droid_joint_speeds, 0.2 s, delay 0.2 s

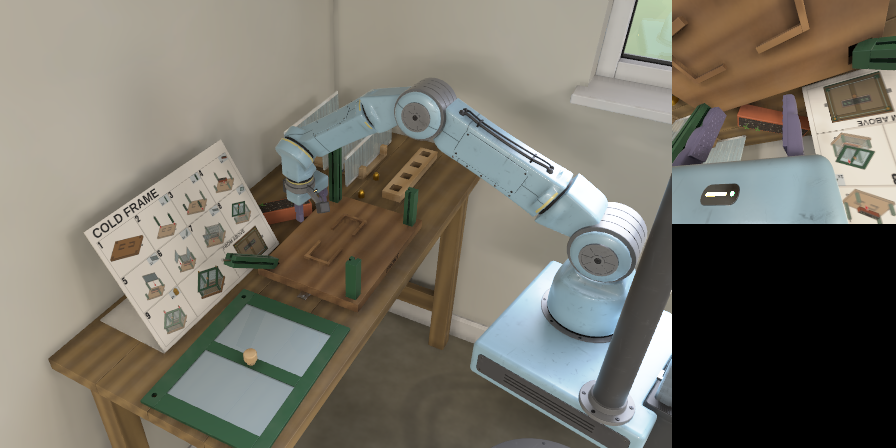R joints -9 60 6 66 -27 61 1, 713 124 116, 5 -4 -100, -1 100 -5, 72. Torso joints 586. Base. Camera -173 989 1018, 53 -59 -60, -75 -66 -1

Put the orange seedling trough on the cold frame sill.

[0.19, 0.30, 0.25, -0.51, -0.20, -0.17, -1.03, 0.00, 0.000, 0.000, 0.000, 0.00]
